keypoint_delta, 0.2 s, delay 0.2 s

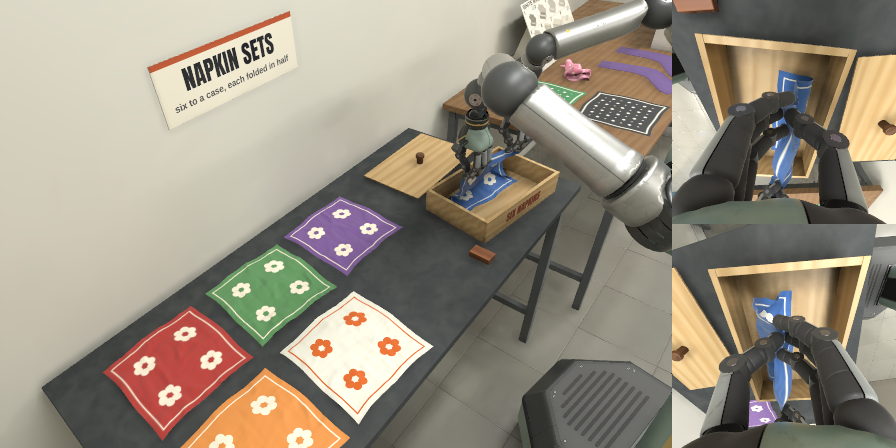R 464 783 1245, 0 100 0, 63 0 -77, 0, tips 0 -9 145, 23 -3 146, 0 8 148, -23 -4 145. L 314 784 1128, 0 100 1, -64 0 77, 0, tips 0 10 145, 23 3 144, 0 -8 148, -23 2 145. Base. Camera 934, -6 64 77, 100 9 0

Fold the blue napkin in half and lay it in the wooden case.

R502454499500501501500501501t500511495i500498499m500491497r500498499 L501454499499501499499500499t500489494i500500500m500510496r500504498 B500500500
